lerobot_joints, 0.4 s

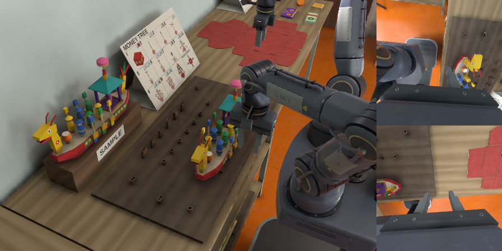R joints 11 14 -12 87 -16 72 -19, 426 -425 1025, 2 0 -100, 0 -100 0, 48. L joints -41 -15 -17 125 -22 79 121, 257 205 1044, 0 -1 -100, 100 0 0, 35. Torso joints 488. Base. Camera 81 943 1746, 33 -68 -65, -90 -44 0
{"right_j1.pos": 10.9, "right_j2.pos": 13.9, "right_j3.pos": -12.3, "right_j4.pos": 86.5, "right_j5.pos": -16.1, "right_j6.pos": 71.7, "right_j7.pos": -18.7, "right_grip.pos": 43, "left_j1.pos": -40.9, "left_j2.pos": -14.9, "left_j3.pos": -16.7, "left_j4.pos": 124.9, "left_j5.pos": -22.3, "left_j6.pos": 79.0, "left_j7.pos": 121.4, "left_grip.pos": 32, "t1.pos": 487.5, "forward.pos": 0.0, "left.pos": 0.0, "turn_left.pos": 0.0}

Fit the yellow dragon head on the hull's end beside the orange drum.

{"done": true}
